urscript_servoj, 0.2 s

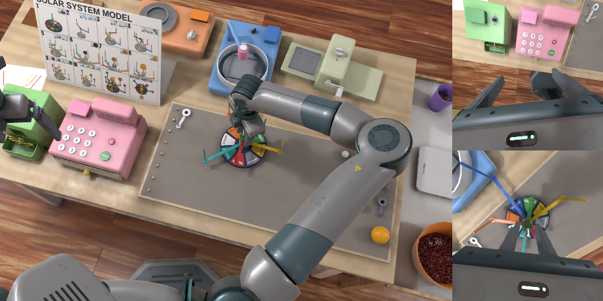R joints 106 50 -118 111 -85 72 122, 563 -299 96, 0 0 -100, -91 -42 0, 40. L joints 107 50 -82 119 -70 103 -108, 493 247 304, 0 0 -100, 0 -100 0, 128. Torso joints 634. Base. Camera 83 -232 1177, 37 -1 -93, -4 -100 -1
servoj([1.8564, 0.8805, -2.0608, 1.9340, -1.4915, 1.2557, 2.1346]) # right
rq_move(176) # right
servoj([1.8677, 0.8725, -1.4377, 2.0715, -1.2267, 1.7891, -1.8927]) # left
rq_move(0) # left
set_torso([0.634])
set_base([0.000, 0.000, 0.0000])

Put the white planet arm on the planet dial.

servoj([1.9237, 0.8878, -2.0189, 1.9385, -1.4284, 1.3288, 2.0619]) # right
set_base([0.000, 0.000, -0.0002])
